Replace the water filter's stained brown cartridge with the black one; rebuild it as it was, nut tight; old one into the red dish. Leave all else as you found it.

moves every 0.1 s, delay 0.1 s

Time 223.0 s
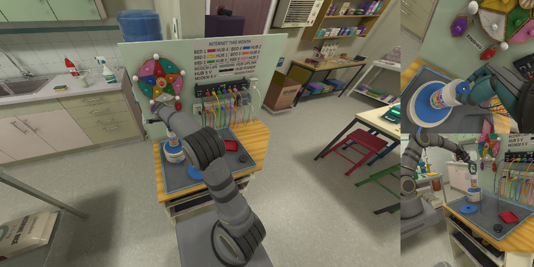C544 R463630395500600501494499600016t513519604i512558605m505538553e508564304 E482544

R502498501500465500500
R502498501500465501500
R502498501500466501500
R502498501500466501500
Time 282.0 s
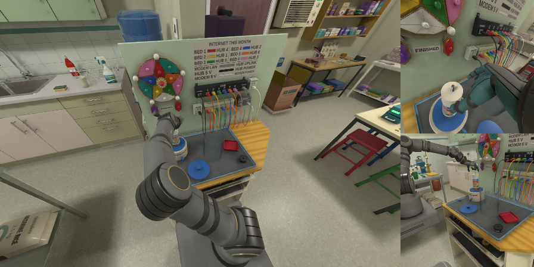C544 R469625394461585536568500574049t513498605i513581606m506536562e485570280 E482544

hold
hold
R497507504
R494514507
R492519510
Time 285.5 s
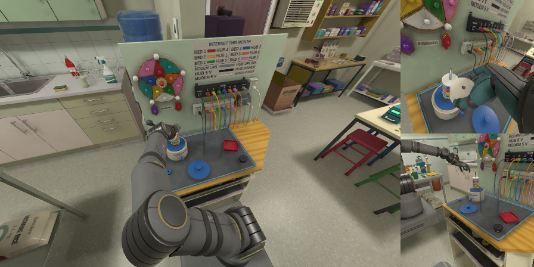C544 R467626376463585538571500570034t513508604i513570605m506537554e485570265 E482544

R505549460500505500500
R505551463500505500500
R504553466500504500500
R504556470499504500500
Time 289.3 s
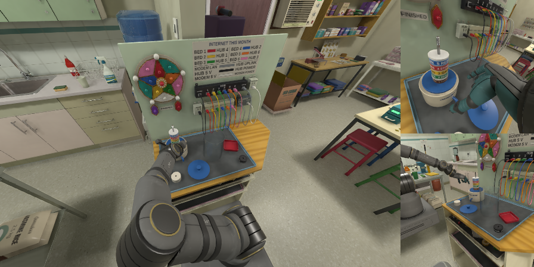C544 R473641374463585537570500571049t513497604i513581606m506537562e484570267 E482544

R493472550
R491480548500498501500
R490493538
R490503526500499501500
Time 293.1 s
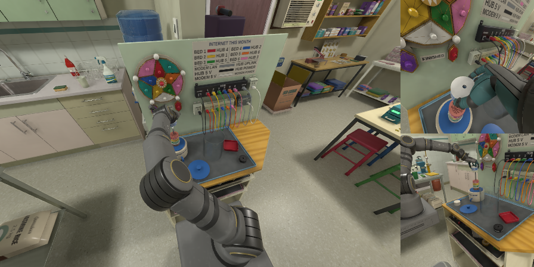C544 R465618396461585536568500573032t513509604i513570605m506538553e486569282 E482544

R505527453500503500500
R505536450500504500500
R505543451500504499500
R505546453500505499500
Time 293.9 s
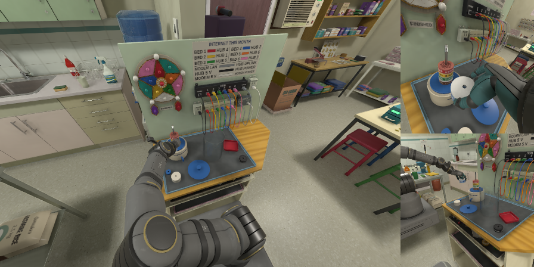C544 R467644365465584540575500566032t513509604i513570605m506538553e480578254 E482544

R504557467500504500500
R503558472500504500500
R503558479
R503554486
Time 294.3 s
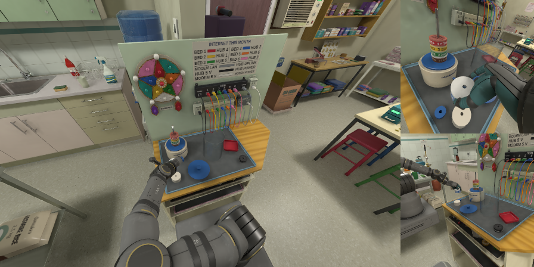C544 R468664353467584542578499562032t513509604i513570605m506538553e476589248 E482544

R502542493
R501529498
R500516500
R500509500t501508500i500491500
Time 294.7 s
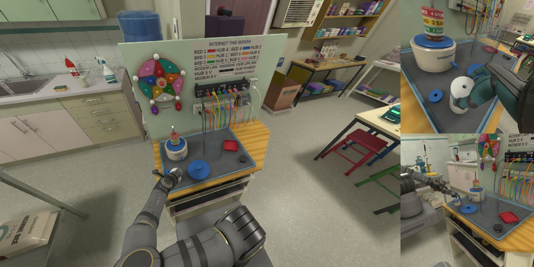C544 R469677351467584542579499562032t513509604i513570605m506538553e473596248 E482544

R501505500t500503500i500497500
R501503501t500499500i500501500
Rt500499500
Rt500498500i500502500
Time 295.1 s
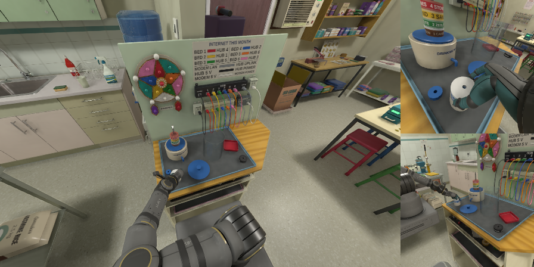C544 R468680350467584542578500562034t513508605i512571605m506538553e472597249 E482544

Rt500498500i500502500
Rt500495500i500506500m500500501
Rt500494500m500499505
R501500500m500500505
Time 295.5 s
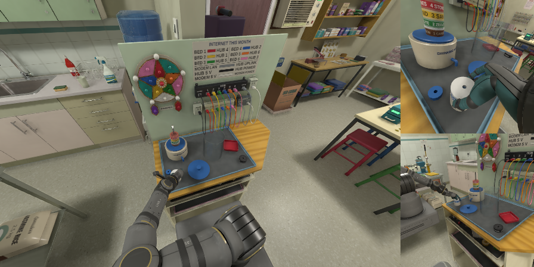C544 R468680351467585542578500562040t513504605i512576605m506538553e472597249 E482544

R501498499t500497500m500500505
R505489495t500497500i500502500m500500505
R509478492
R512467494500499500500
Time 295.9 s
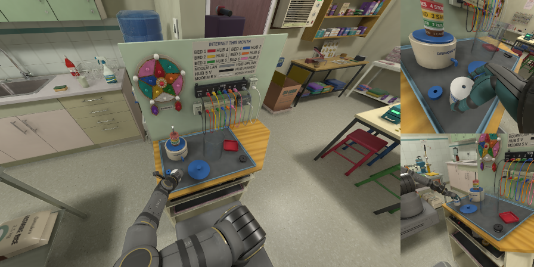C544 R469679350467585542578500562046t513500605i512578605m506537560e473597248 E482544

R512460502500498500500
R510455516500497500500m500500501
R507452529499496500500
R505453540500496500500
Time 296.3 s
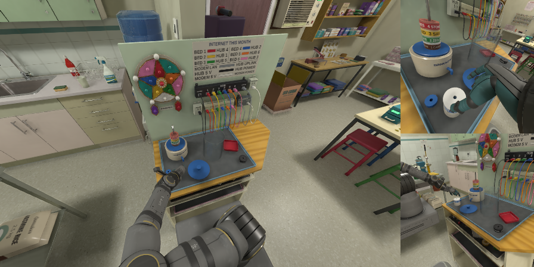C544 R473664351466585541577500564047t513498605i512580605m506537562e479583248 E482544

R503455546500495500500
R501458550501494500500
R499461553500494500500
R497464555500495500500
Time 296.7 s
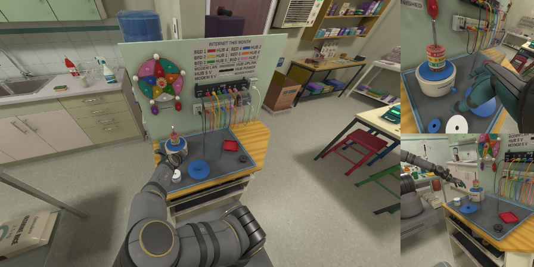C544 R473651364464585539573500568047t513498605i512580605m506537562e481575258 E482544

R496468557500495500500
R493476557501496500500
R491484554501497501500
R489497543
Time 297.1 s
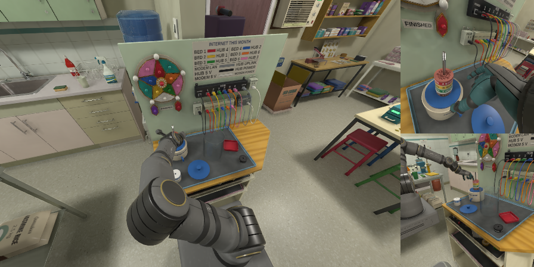C544 R472639383462585536569500572047t513498605i512580605m506537562e484570274 E482544

R490506530500499501500
R493509516
hold
hold
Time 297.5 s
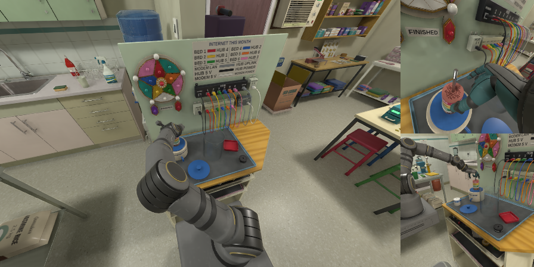C544 R469640396461585536568500574047t513498605i512580605m506537562e483574286 E482544

hold
R497506503
R494512506
R493516507
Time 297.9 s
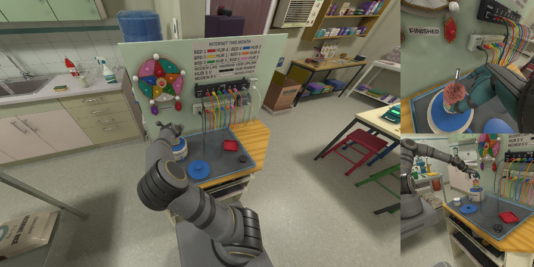C544 R468641397461585536568500574047t513498605i512580605m506537562e483574286 E482544

R494516507t500502500i500497500
R495513506t500505500i500495500
R496511505i500495500
R497507503t500504500i500495500
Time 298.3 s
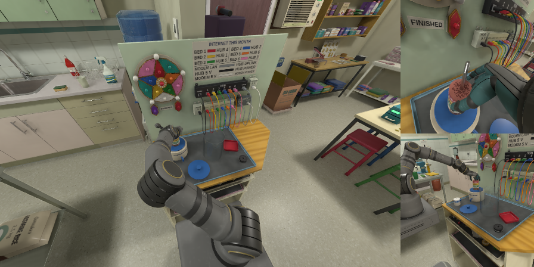C544 R466646399461585536568500574042t513502605i512576605m506537562e480578289 E482544

Rt500504500i500495500
Ri500495500
Rt500503500i500495500
Rt500503500i500499500
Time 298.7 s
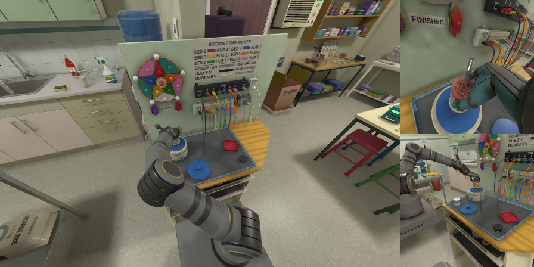C544 R465648399461585536568500574035t513506605i512570605m506537562e480580290 E482544

Rt500503500i500501500
Rt500499500i500499500
Rt500502500i500494500m500500499
Rt501507500i501490500m500500497
Rt500511499i501488499
Rm500500497
Rt500511499i501488499m500500497
Rt501511499
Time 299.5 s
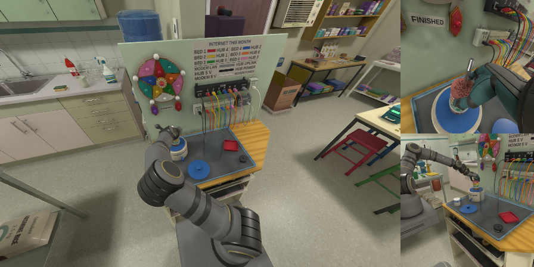C544 R465648399461585536568500574032t512509604i513569605m506537558e480580290 E482544

R501497500m500500497
R501486500
R501472501
R501457501m500500498
R501447500
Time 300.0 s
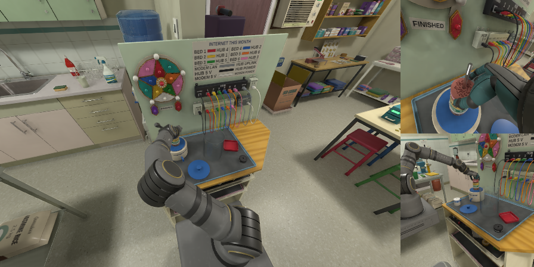C544 R465642399461585536568500574032t513509604i513569605m506537555e481577288 E482544

R501443500
R501445499m500501498
R502457496
R502472490500501500500
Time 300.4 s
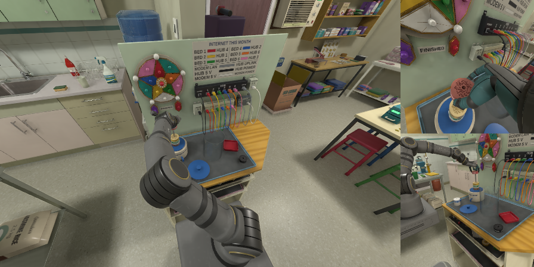C544 R465625399461585536568500574032t513509604i513569605m506537554e485572286 E482544

R503493478
R504510466500502500500
R505525458500503500500
R505533454500504500500
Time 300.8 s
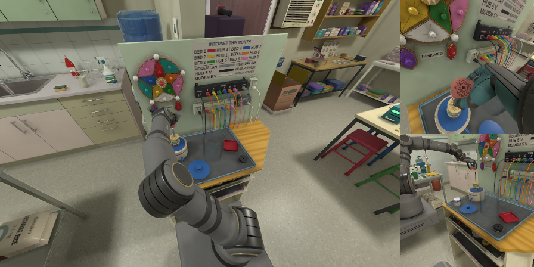C544 R466621391461585537569500573033t513509604i513569605m506538552e486568276 E482544

R505539454500505500500
R505542455500505500500
R505544457500505500500
R505545459500505500500
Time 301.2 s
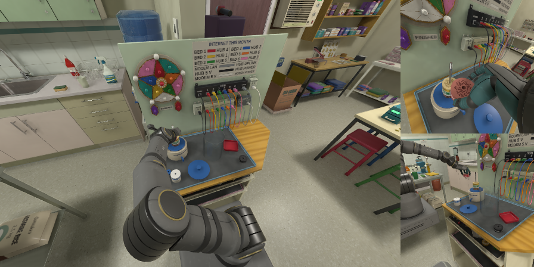C544 R467633376463584539572500569033t513509604i513569605m506538552e484571266 E482544

R505547461499505500500
R504548462499505500500
R504549464499504500500
R504550467500504499500
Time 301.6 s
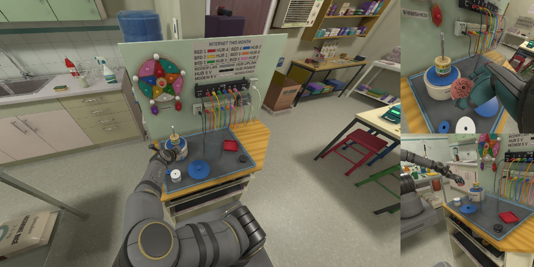C544 R468651361465584541577500564033t513509604i513569605m506538552e479580252 E482544

R504550473
R503548480
R502538489
R501527495
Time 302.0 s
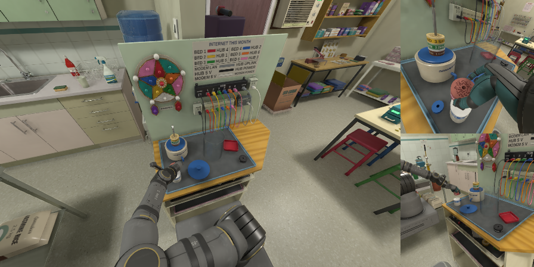C544 R469666352467584543578499562033t513509604i513569605m506538552e476588248 E482544

R501515500499500501500
R501509501t501508500i501491499
R501505501t500503500i500497500
R500503501t500499500i500501500
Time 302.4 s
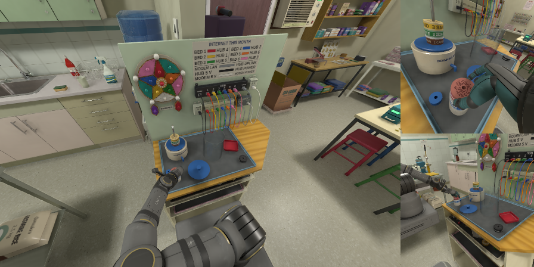C544 R469674351467584542579500562033t513508604i513569605m506538552e474592248 E482544

Rt500499500i500502500
Rt500498500i500502500
Rt500498500i500502500
Rt500495500i500505500m500500502
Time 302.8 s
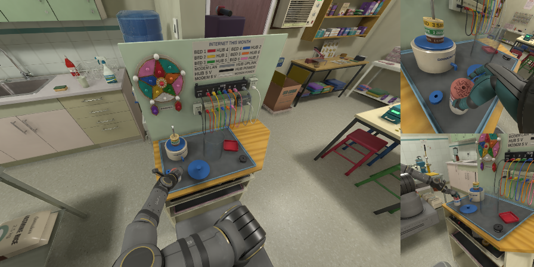C544 R469675351467584542578500562037t513506605i513572605m506538552e474593249 E482544

Ri500505500m500499505
hold
R502498500t500498500i500503500m500500505
R505490496t500497500i500504500m500500505
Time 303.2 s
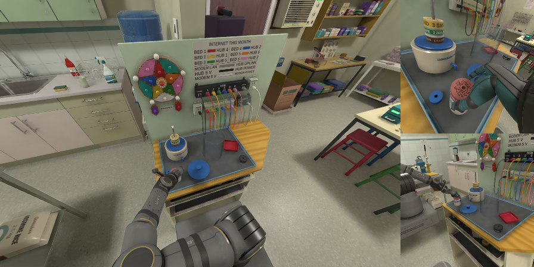C544 R469675351467585542578500562043t513501605i512577605m506537558e474593249 E482544

R508480492i500503500
R510471495500499500500m500499503
R510466504500498500500
R508464522500497500500
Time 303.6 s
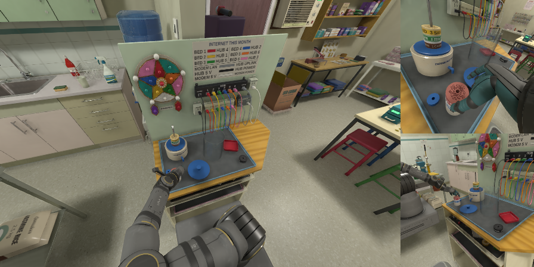C544 R471666349466585542578500563047t513499605i512580605m506536562e478586246 E482544

R504463538500496500500
R500466552500494500500
R497468558500493500500
R496472562500493500500
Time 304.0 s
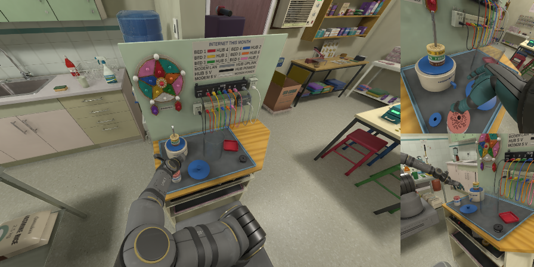C544 R472656361464585539574500567047t513499605i512580605m506536562e480579254 E482544

R495475563500494500500
R494479563501494500500
R494482561501495500500
R494487552
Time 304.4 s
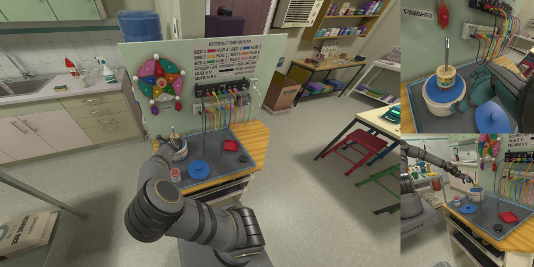C544 R470646385462585536569500573047t513499605i512580605m506536562e482573278 E482544

R494493540
R495498523
hold
hold
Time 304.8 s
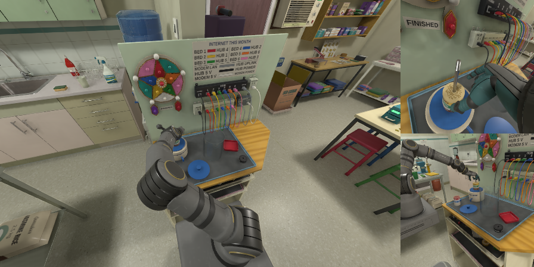C544 R468645396461585536568500574047t513499605i512580605m506536562e482575286 E482544

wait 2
R501500500
R500504501
R497510504
R494515506
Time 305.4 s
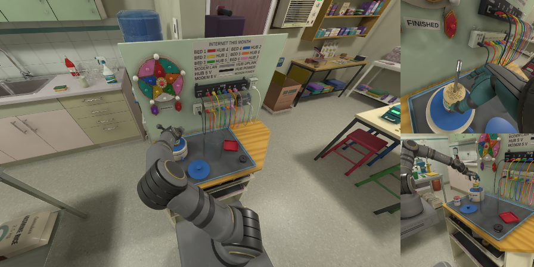C544 R468645396461585536568500574047t513499605i512580605m506536562e481576288 E482544

R493515507500500501500
R494514506t500505500i500496500
R495511505
R497509504i500496500
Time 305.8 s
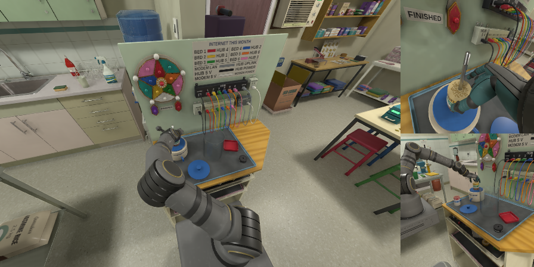C544 R466650398461585536568500574045t513500605i512579606m506536562e480579290 E482544

Rt500504500i500496500
Rt500504500i500496500
Rt500504500i500496500
Rt500503500i500496500
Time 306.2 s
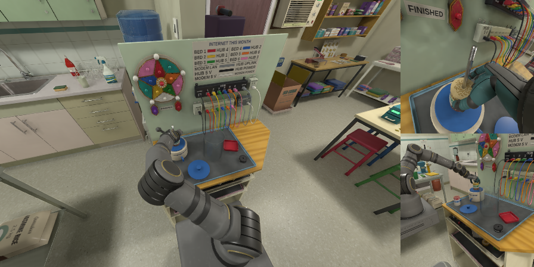C544 R465652399461584536568500573035t513507605i513572605m506536562e479581291 E482544

Rt500503500i500496500
Rt500503500i500501500
Rt500502500i500498500
Rt501506500i501493500m500500498
Rt501509499i501488499m500500497
hold
Rt501511499i501488499m500500497
Rm500500497
hold
R501494500m500500497
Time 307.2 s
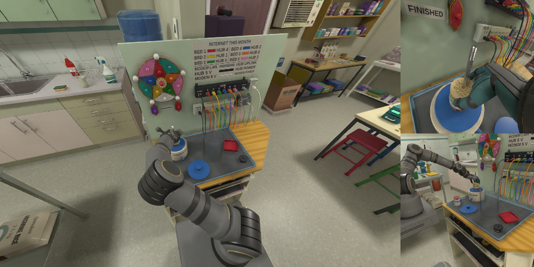C544 R465652399461584536568500573032t513509604i513569605m506536557e479581291 E482544

R501484500
R501470500
R501459500m500500498e513480495
R501452500
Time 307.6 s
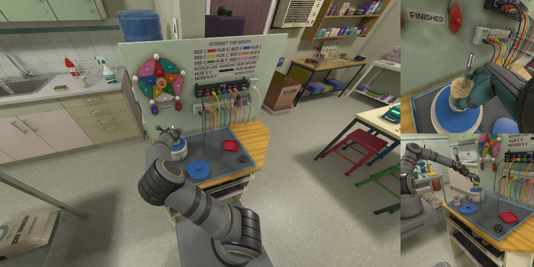C544 R465646399461584536568500574032t513509604i513569605m506536555e481577289 E482544

R501449500
R501449500m500501499
R501449500
R502456497
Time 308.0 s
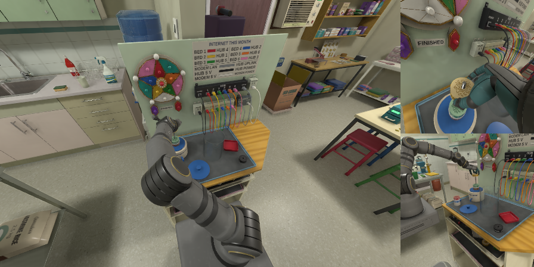C544 R465631399461584536568500574032t513509604i513569605m506537553e485572287 E482544

R502467492
R503484480500501500500
R504503466500502500500
R504521454499504500500
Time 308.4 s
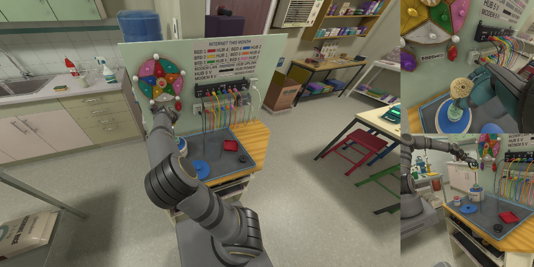C544 R465619396461584536568500573032t513509604i513569605m506537553e489567284 E482544

R505533449499505500500
R505540448499506500500
R505544449500506500500
R505547451500505499500
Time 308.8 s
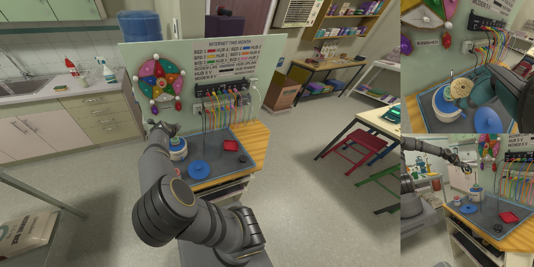C544 R466628379462585538572501570032t513509604i513569605m506537553e487567269 E482544

R505549453500505499500
R505550456500505500500
R505552458499505500500
R505554464499504500500
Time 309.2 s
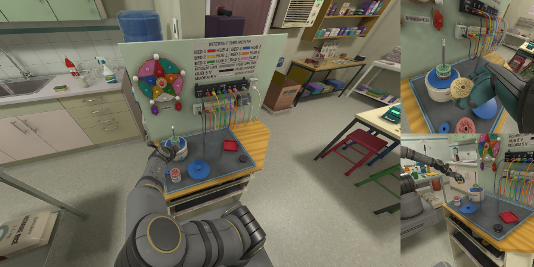C544 R467645362465584541576500565032t513509604i513569605m506537553e483574255 E482544

R504554471
R503547481
R502534490
R501521497
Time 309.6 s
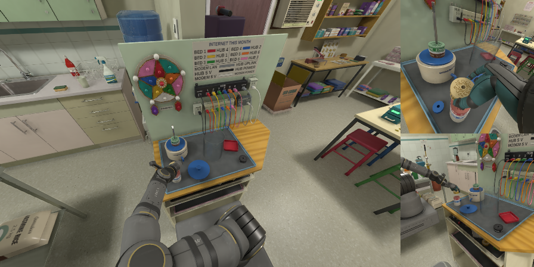C544 R468663351466584542578500562032t513509604i513569605m506537553e478584248 E482544

R501512500
R500507501t500506500i500494500
R501504501500501500500t500501500i500499500
Rt500499500i500501500
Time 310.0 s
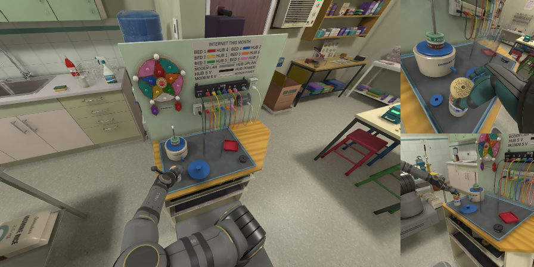C544 R469670350467585542578500562033t513508604i513570605m506537553e476588249 E482544

Rt500498500i500502500
Rt500498500i500502500
Rt500497500i500503500
Rt500495500i500505500m500499503
Rm500500505
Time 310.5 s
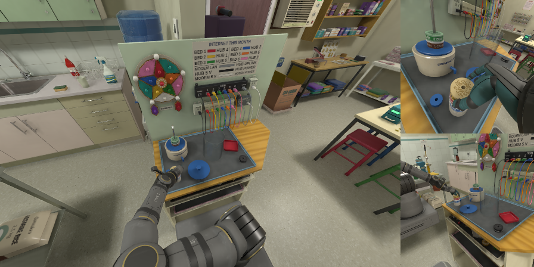C544 R469670350467585542579500562037t513506604i513573605m506537553e476588249 E482544

Rm500500505
R501498500t500496500i500504500m500500505
R503493498m500500505
R505489495
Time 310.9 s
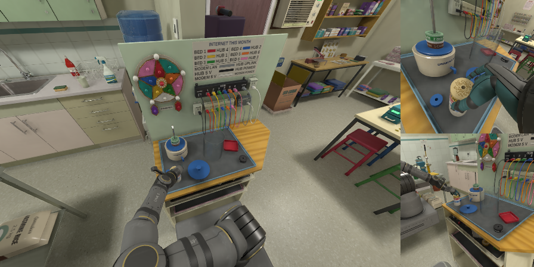C544 R469670350467585542579500562044t513501604i513577606m506537559e476588249 E482544

R507486494
R507484499500499500500
R506481510
R505477525500497500500
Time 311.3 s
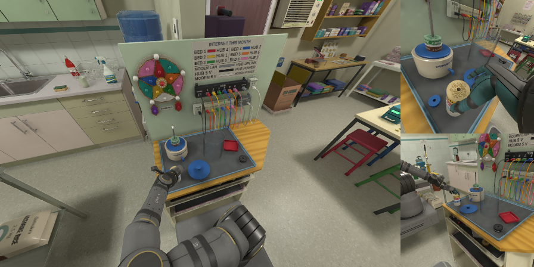C544 R470666348467585542578500562047t513499604i513580606m506537562e479585246 E482544

R504473540500496500500
R503470551500494500500
R502470557500494500500
R501472560500493500500
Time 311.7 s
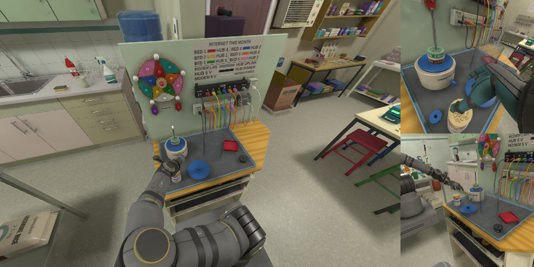C544 R472656362465585540575500566047t513499604i513580606m506537562e480576260 E482544

R500475561500493500500
R498481561500494500500
R495488559501495501500
R493497551501496501500
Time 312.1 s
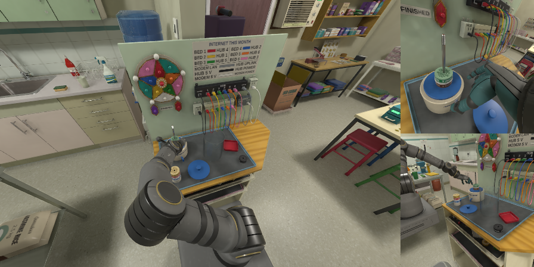C544 R471648383462585537570500572047t513499604i513580606m506537562e483572279 E482544

R491507538
R492511523
hold
R498504503
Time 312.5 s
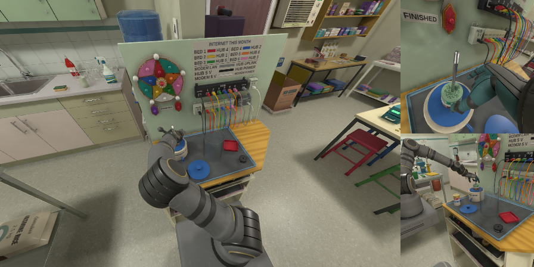C544 R469649395461585536568500574047t513499604i513580606m506537562e482576289 E482544

hold
hold
hold
R498506503
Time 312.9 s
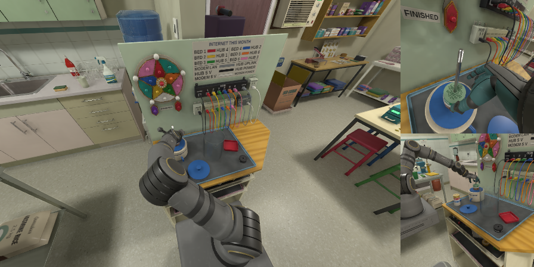C544 R468650396461585536568500574047t513499604i513580606m506537562e482576289 E482544

R496512506
R494516507
R494515507t500503500i500498500
R495512506t500505500i500496500
